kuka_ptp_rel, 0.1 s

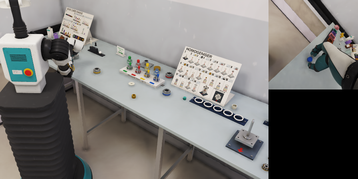R joints 36 -9 75 25 -91 -56, 568 -67 37, 0 0 -100, 42 91 0, 32, tips 15 23 125, 24 70 126, 7 71 125, -10 40 66, -21 39 59. Torso joints 391. Base. Camera -1261 -578 1017, 84 -1 -55, 0 -100 2

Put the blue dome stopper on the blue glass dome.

PTP_REL {A1 -0.17, A2 0.05, A3 -0.30, A4 0.05, A5 0.41, A6 -0.24}
GRIP(32.7)
